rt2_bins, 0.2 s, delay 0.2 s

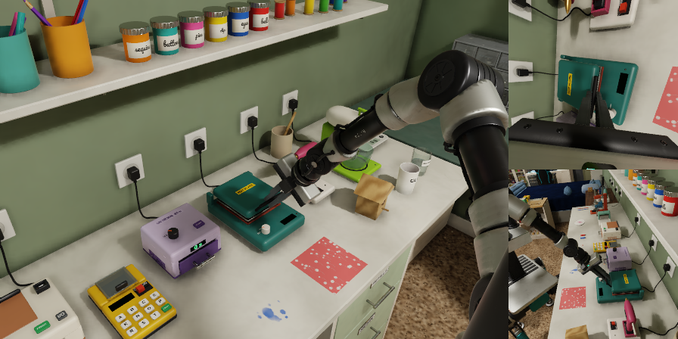R 652 272 112, 42 41 -81, -57 -57 -58, 10. Camera -276 331 843, 83 -1 -56, 1 -100 2

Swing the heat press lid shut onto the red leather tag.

0 127 127 131 128 128 128 131
